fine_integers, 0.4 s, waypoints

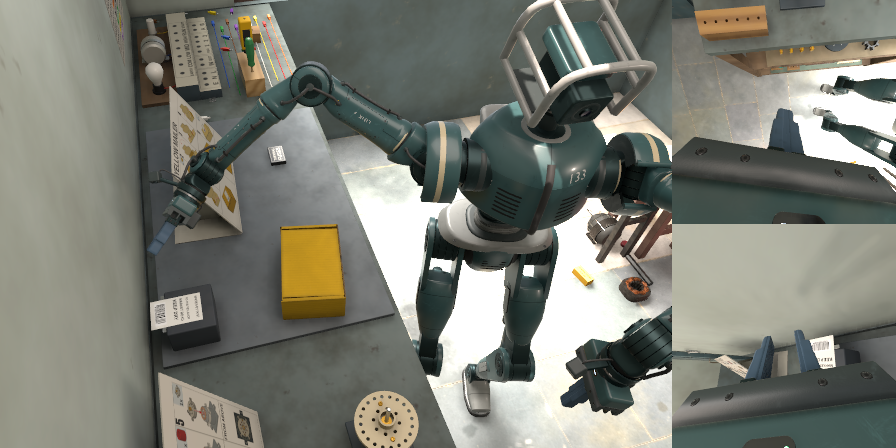R 254 -814 242, 80 -43 -41, -58 -41 -70, 30. L 524 16 227, 1 -26 -97, -100 -2 -1, 0. Base. Camera 969 -390 1148, -67 -3 -74, -7 100 2
25413,-81352,24177,-19165,15687,-15732,3000,52370,1591,22653,21051,-20642,2887,0,0,0,0

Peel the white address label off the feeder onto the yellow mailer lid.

25421,-81278,14510,-19163,15679,-15735,3000,52334,1596,13040,21061,-20639,2878,17,6,5,-2
